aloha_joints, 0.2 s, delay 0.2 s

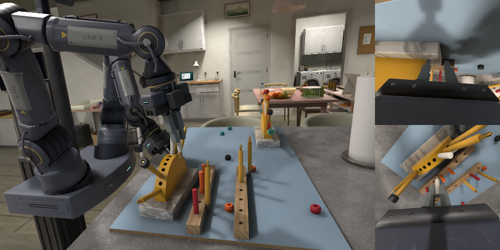R joints 4 16 12 87 -21 70 47, 494 -238 195, 17 9 -98, 57 80 17, 11. L joints -60 44 -17 117 -109 24 132, 450 -87 55, 70 -20 -68, 26 97 -2, 30. Torso joints 526. Base. Camera 648 -762 361, -23 94 -25, 97 22 -7
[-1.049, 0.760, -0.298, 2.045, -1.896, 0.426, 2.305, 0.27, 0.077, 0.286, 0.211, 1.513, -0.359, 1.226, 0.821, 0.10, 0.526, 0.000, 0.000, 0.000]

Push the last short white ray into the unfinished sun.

[-1.048, 0.791, -0.306, 2.037, -1.863, 0.409, 2.269, 0.27, 0.086, 0.170, 0.216, 1.651, -0.317, 1.204, 0.819, 0.00, 0.525, 0.000, 0.000, 0.000]
